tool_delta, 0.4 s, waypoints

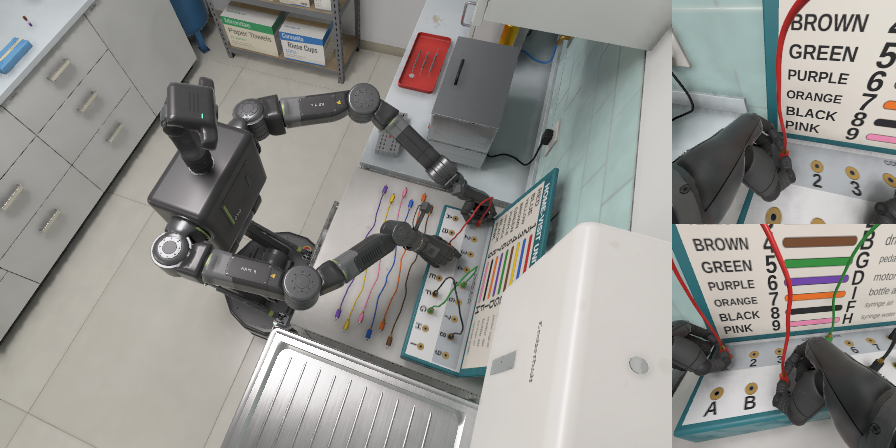R 267 1156 463, 46 79 40, 70 -4 -71, 2, tips 19 34 106, 19 58 107, 6 46 62, -10 43 56, -22 42 51. L 367 1153 533, 12 80 -59, -99 5 -13, 2, tips 19 -34 106, 19 -57 108, 6 -45 62, -10 -44 56, -22 -42 51. Base. Camera 1222, -6 90 43, 100 7 0

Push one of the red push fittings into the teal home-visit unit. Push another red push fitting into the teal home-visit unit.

R500500502501499500503t500498500i500501500m500500499r500501499l501500499 L499500502499499500503t500503500i500498500m500500500r499500499l500500500 B500500500
